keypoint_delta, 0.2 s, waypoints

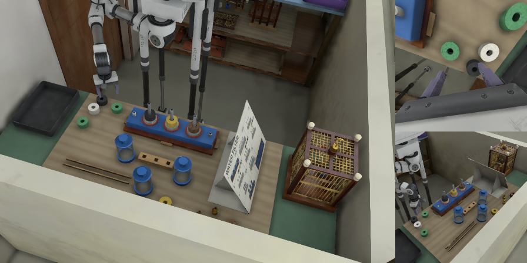R -367 1329 1214, 0 100 -1, -94 0 -35, 78. Base. Camera 1446, 5 80 60, 100 -7 0

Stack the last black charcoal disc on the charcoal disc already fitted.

R468529519502500492498500507
